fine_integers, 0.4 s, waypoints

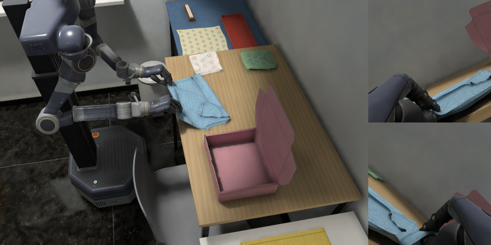R 438 -289 931, 73 -5 -68, 68 10 73, 0, tips 15 38 125, 24 47 125, 6 50 126, -10 43 56, -22 42 51. L 427 -80 895, 68 -34 -65, -69 1 -72, 0, tips 16 -39 125, 25 -49 125, 6 -46 125, -10 -43 56, -22 -42 51. Base. Camera 319 -1222 1996, 10 62 -78, 99 -17 -1
43767,-28906,93088,16409,17722,6617,0,1466,3767,12501,2441,4744,12481,650,4998,12638,-984,4291,5595,-2172,4170,5118,42666,-7966,89466,-16848,19727,-10937,0,1621,-3921,12469,2462,-4925,12542,599,-4595,12513,-1000,-4304,5588,-2182,-4159,5073,0,0,0

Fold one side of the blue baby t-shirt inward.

46431,-28451,94710,16991,19842,5261,0,2152,8260,9898,1588,2714,11435,360,2731,11162,-995,4257,5586,-2136,4171,5118,43637,-7607,90147,-18711,20676,-9268,42,2124,-8305,9870,1629,-2719,11434,321,-2665,11081,-992,-4262,5592,-2118,-4082,5147,-17,-4,2
